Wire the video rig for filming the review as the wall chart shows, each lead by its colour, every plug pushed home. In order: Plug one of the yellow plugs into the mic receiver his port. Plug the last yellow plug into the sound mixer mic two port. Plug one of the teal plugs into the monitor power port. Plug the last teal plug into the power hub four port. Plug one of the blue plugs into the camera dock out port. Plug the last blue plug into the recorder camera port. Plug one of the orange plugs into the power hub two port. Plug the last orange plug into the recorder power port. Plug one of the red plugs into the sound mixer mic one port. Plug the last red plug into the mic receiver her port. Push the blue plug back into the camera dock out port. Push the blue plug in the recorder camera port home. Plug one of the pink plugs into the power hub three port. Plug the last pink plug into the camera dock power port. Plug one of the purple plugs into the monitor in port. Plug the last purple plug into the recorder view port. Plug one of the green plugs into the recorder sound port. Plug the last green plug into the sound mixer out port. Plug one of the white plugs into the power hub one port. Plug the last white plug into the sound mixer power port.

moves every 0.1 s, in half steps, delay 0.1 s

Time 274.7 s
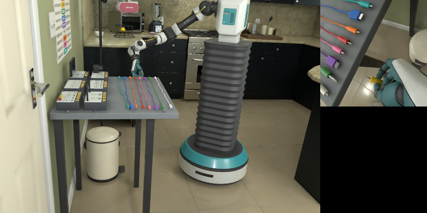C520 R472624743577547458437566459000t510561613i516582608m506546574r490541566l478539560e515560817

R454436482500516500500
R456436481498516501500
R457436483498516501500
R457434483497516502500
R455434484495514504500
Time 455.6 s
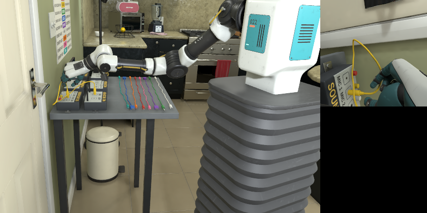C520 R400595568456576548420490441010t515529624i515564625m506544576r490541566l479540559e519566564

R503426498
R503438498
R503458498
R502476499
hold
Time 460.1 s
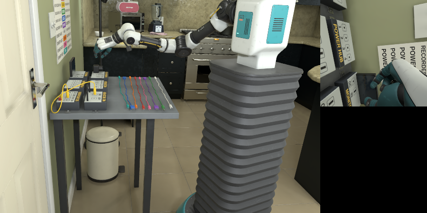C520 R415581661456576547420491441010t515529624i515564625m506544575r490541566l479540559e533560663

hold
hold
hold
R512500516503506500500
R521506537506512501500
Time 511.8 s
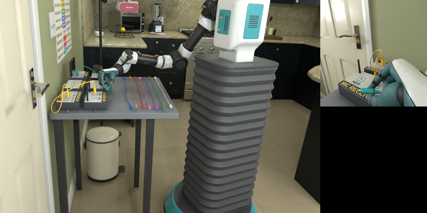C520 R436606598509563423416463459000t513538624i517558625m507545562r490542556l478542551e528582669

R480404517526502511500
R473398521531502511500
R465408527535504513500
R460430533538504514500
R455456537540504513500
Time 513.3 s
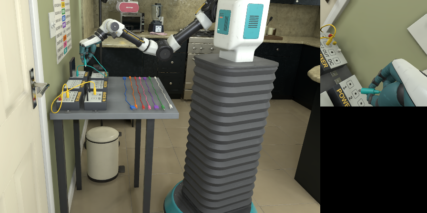C520 R403581628477597503421483441000t513538624i517558625m507545562r490542556l478542551e506566655

R452518539539504515500
R457540535536504515500
R458556534535504513500
R466570531531504511500
R469572526527502512500
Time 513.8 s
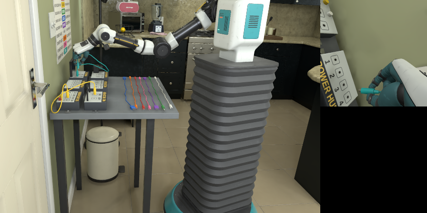C520 R390590639468589533420493440000t514538624i517558625m507545562r490543556l478542551e502562647

R479564518520502510500
R487548512513502508500t505525489
R495526506508500504500
hold
R502496499501500502500
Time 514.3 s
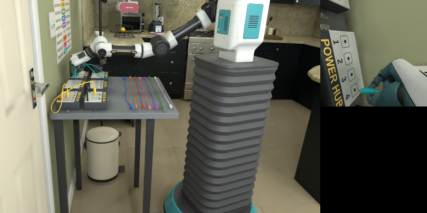C520 R385603643464582545420497440000t513538624i517558625m507545562r490543556l478542551e501559643

hold
hold
hold
hold
hold
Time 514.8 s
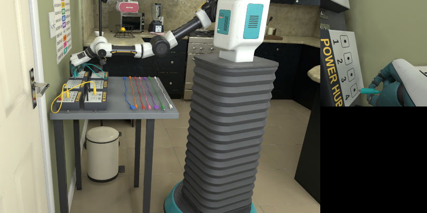C520 R385603643463581545420497440000t513538624i517558625m507545562r490543556l478542551e500559643

R506494501
hold
hold
hold
R504498499498502501500
R504500499
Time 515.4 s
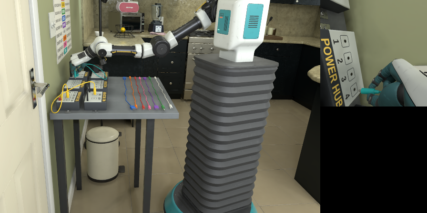C520 R386602643463581545420497440000t513538624i517558625m507545562r490543556l478542551e501559643

R504502499500504503500
R503502498500504503500
R503502498500504503500
R503500498500504503500
R503500500498504504500
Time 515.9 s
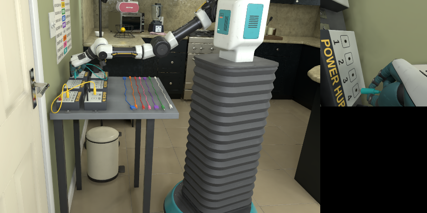C520 R386604643463581545418495443000t513538624i517558625m507545562r490543556l478542551e501560643

R504502499498504504500
R503502500
R503504498
R503504498
R506506498
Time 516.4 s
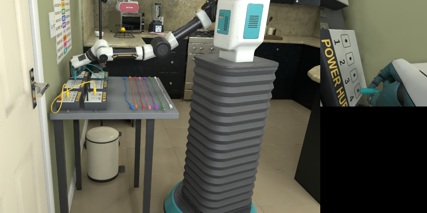C520 R386605643463581545417493445000t513538624i517558625m507545562r490543556l478542551e502560643

R506506501501500502500
R506508501
R506510501
R507512500
hold
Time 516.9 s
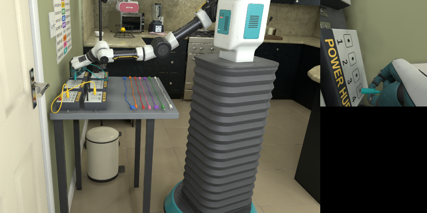C520 R386606643462580546417492445000t512538623i517558625m507545562r490543556l478542551e502561642

hold
R504504502
R504500502
hold
hold
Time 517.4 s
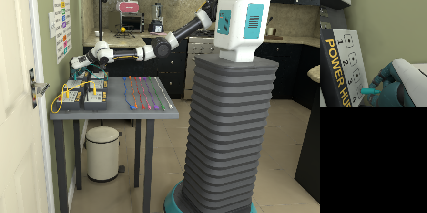C520 R386607643462580546417492445000t512538623i517558625m507545562r490543556l478542551e502561642

hold
R504500502
hold
R503498500
hold
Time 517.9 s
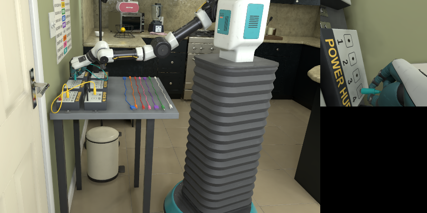C520 R386607643462580546417492445000t512538623i517558625m507545562r490543556l478542551e502561642

hold
Rt505522491i503477490m500499501l500500501
Rt504511496i501487495m500499505r500498504
Rt503498500i499500499m500499509r500496506l501498505
Rt503493501i498504500m500499506r500498505l501497508
Rt504493501i499505501l501498506
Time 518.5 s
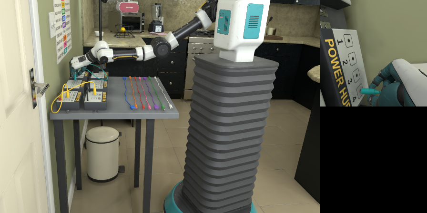C520 R386607643462580546417493445000t512537624i516559625m507544567r490541560l478541553e502560642

R504496499m500500502r500500503l500500504
Rt501498500i500501500r500500503
Rt499500500m500500502
R503490498t499501500m500500502r500500502
R503484498
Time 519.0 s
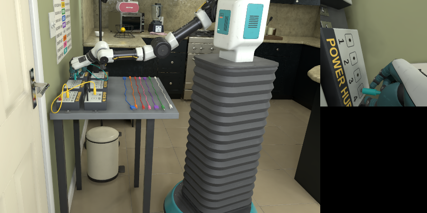C520 R386607643462580546417493445008t516530624i515563625m507544572r490540565l478539559e502561642

R502476496m499500502
R502474496
R502478496m500500501
R503486498
hold
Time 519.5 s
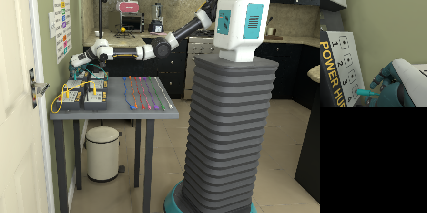C520 R386603643462580546417493445007t515531625i516563625m506543574r490540566l478539560e502561642

hold
hold
R501496502
R501494504
R501494504
R502494503
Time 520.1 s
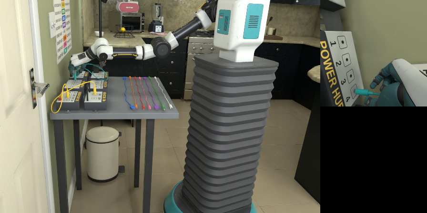C520 R385603643462580546417493445007t515531625i516563625m506543574r490540566l478539560e502561643

hold
R503496500
hold
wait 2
Rt500505500i500495500
hold
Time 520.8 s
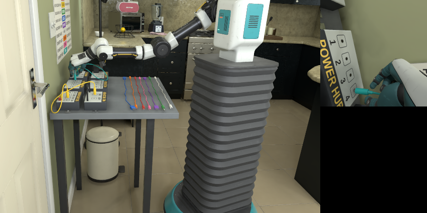C520 R385603643462580546417493445007t515531625i516563625m507543574r490540566l478539560e502560643

Rt500505500i500495500
Rt500505500i501495500
Rt500505500i501495500
Rt500501500i500497500
Rt501507497i501492497m500500499r500500499l501500499
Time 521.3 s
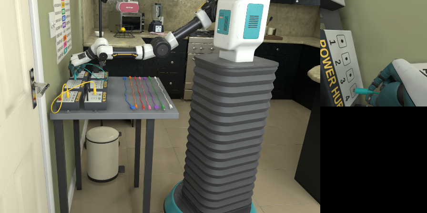C520 R385603643462580546417493445000t515537625i516557626m506543574r490540566l478539560e502560643

Rt502515494i503485494m500500497r500500497l501500497
Rt503521491i504481491
Rt502521492i503480491m500500497r500500497l500500497
Rt501514495i502487495m500500497r500500497l500500498
Rt501511497i501490497m500500497l501500498
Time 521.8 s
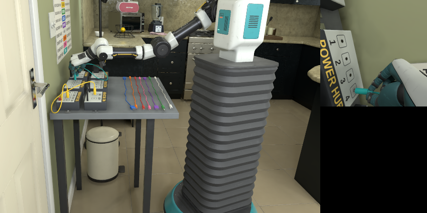C520 R385603643462580546417493445000t515539624i517555625m507543571r490540563l479540557e502560643

Rt501512496i500489496m500500497r500500497l501501498
Rt501511497m500500497l500501498
Rm500500497r500501497l500500498
Rm500500497l500500498
hold
